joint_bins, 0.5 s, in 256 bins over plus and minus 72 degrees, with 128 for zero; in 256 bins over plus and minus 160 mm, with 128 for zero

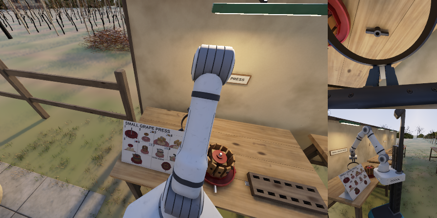R joints 48 28 114 -45 30 -87, 366 -450 239, -8 -42 -90, 98 -22 1, 12. Torso joints 605. Base. Camera -4 107 844, 64 -38 -67, -50 -86 0

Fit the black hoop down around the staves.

148 112 143 129 132 133 3 128 128 128 128
